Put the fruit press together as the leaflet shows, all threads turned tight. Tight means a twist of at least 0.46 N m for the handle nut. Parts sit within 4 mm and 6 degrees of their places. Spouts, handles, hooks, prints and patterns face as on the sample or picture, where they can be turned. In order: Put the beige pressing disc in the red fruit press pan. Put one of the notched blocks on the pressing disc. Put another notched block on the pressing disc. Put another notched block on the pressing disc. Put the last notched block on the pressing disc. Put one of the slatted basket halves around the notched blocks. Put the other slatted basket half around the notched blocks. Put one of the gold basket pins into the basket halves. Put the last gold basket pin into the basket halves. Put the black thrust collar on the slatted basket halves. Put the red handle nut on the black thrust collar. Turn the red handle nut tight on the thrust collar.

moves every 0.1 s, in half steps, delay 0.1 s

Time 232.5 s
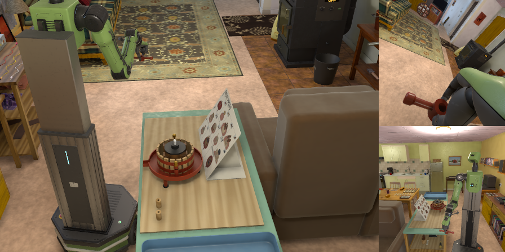C535 R425762818503600506534494594013t515529624i515568625m507545563r490543556e408738722

B489500499
R500498497 B479500499
B468500499
B459500500
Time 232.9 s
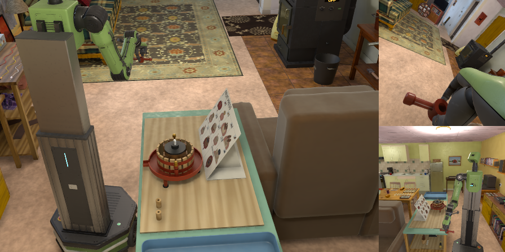C535 R424763813503600505534494594013t515529624i515568625m507545563r490543556e407738718

B450500500
B444500500
B438500500
B434500500
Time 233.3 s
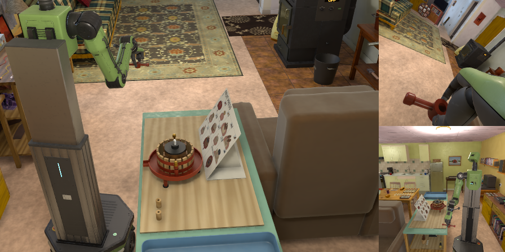C535 R421763791503600506535494594013t515529624i515568625m507545563r490543556e404738699

B430500501
B429500501
B429500500
B431500500
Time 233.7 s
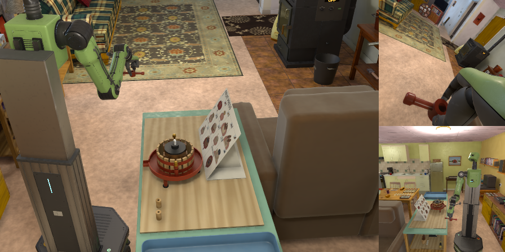C535 R416762762503600506534494594013t515529624i515568625m507545563r490543556e400738670

B434500500
B439500500
B445500500
B453500500
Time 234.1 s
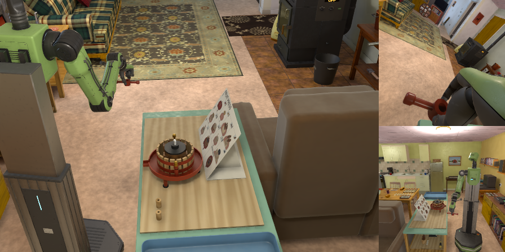C535 R412762735503600506534493594013t515529624i515568625m507545563r490543556e395739643

B461500501
B470500500
B480500500
hold
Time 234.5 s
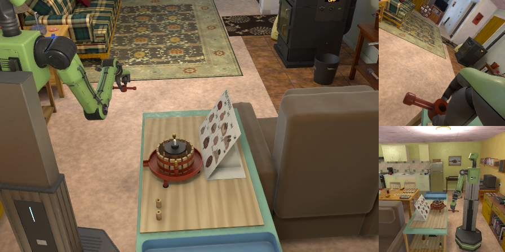C535 R409762719503600506534493594013t515529624i515568625m507545563r490543556e392739624

B498500496
B501500487
B500500475
B500500463
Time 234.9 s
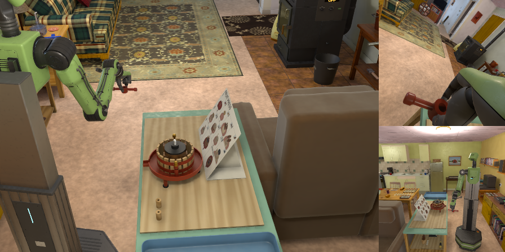C535 R413763717503600505537494592013t515529624i515568625m507545563r490543556e393738622

B500500453
R500496494 B500500444
R501498499 B500500436
B500500429
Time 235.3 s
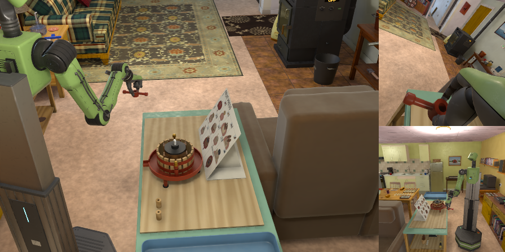C535 R429762704504600505549494587013t515529624i515568625m507545563r490543556e397738615

R501498498500500500500 B500500424
B500500420
B500500418
B500500418
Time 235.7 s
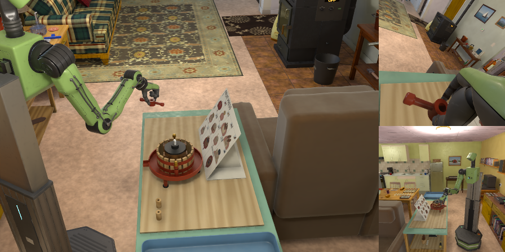C535 R453763679505600504568494573013t515529624i515568625m507545563r490543556e401738600

B500500419
B500500422
B500500427
B500500434
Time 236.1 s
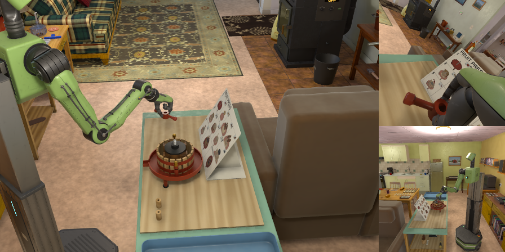C535 R472763645506600502584494554013t515529624i515568625m507545563r490543556e401738580

B500500442
B500500450
R498498502 B500500459
B500500470
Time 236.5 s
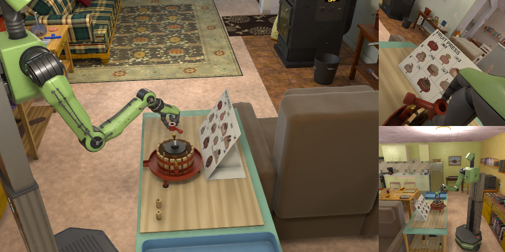C535 R478763624506600502591494541013t515529624i515568625m507545563r490543556e398739569

R500496502 B500500482
R500496502
R500498504
hold
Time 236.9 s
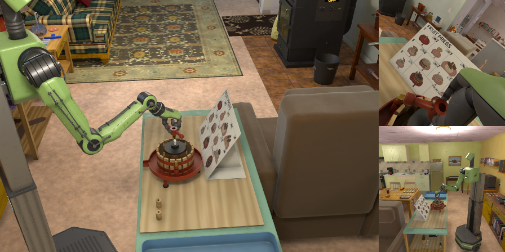C535 R479762619506600501592494538013t515529624i515568625m507545563r490543556e398738567

hold
hold
R500498496
R501498480500506500500
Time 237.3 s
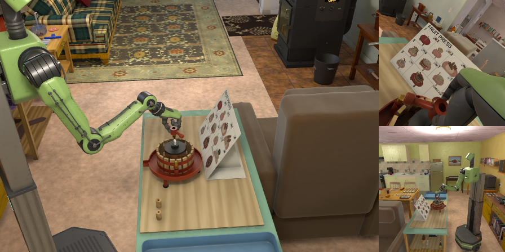C535 R479763619506600501592494538013t515529624i515568625m507545563r490543556e398738567

R502502466498510500500
R502514468498508500500
R503524482500504500500
R500520494
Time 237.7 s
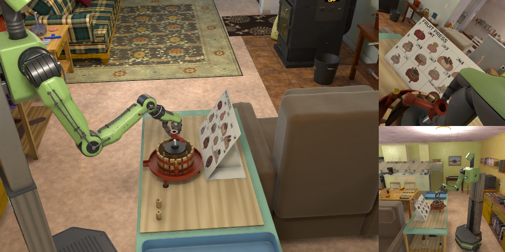C535 R480765614506600500594494533013t515529624i515568625m507545563r490543556e398739563

hold
hold
hold
hold
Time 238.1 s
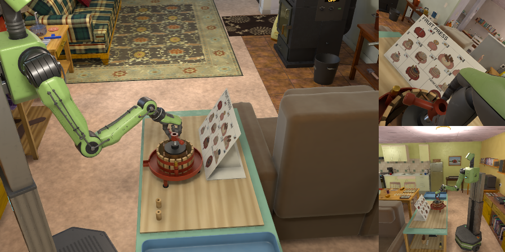C535 R480767614506600500594494533013t515529624i515568625m507545563r490543556e397739562

hold
R500496498
hold
hold
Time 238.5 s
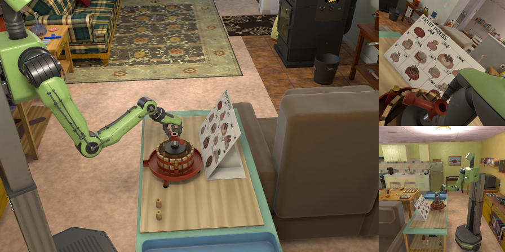C535 R480766613506600500594494533013t515529624i515568625m507545563r490543556e397739562

hold
R500500500504506502500
R500502502508508503500
R498500502506506500500
hold
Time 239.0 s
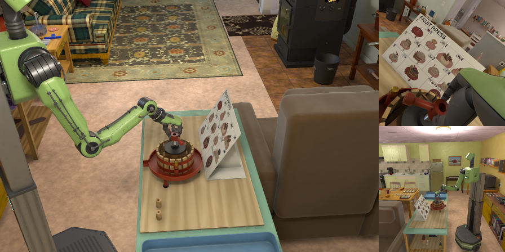C535 R480767614505600503596494529013t515529624i515568625m507545563r490543556e397739562

hold
R500498500
Rt504539481i509455475
R500504500
